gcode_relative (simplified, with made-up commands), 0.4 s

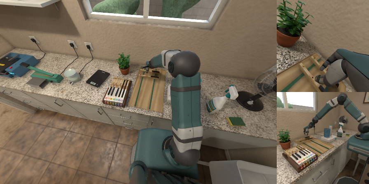R 683 222 134, 5 11 -99, 98 19 7, 8, tips 15 30 125, 15 64 126, 7 43 74. Base. Head 10 56. Camera 10 185 757, 55 10 -83, 17 -98 0

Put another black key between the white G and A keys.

G91 G1 X20.2 Y-42.2 Z-33.2 A4.4 B4.1 C-10.9 S8.8
